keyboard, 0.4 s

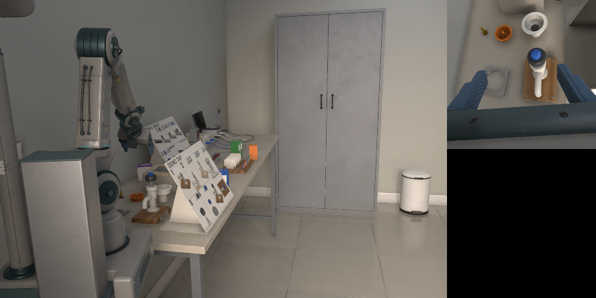R -339 357 1600, -2 72 69, 98 14 -11, 90. Base. Camera 654, -1 22 97, 100 4 0

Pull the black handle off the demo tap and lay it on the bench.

> a10 f51 w8 i2 e10 l6 x4
